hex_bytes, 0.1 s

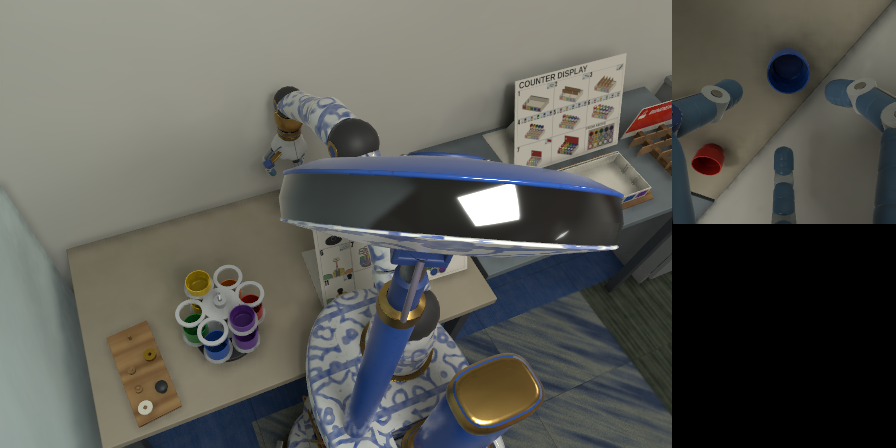R -45 1151 975, 0 100 -1, -47 1 88, 70, tips 0 -43 147, 37 21 147, -37 21 147. Base. Camera 1298, 6 82 57, 100 -7 0

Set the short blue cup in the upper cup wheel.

7F381C8E67E88077BD81B800800800800800800800800800800800800
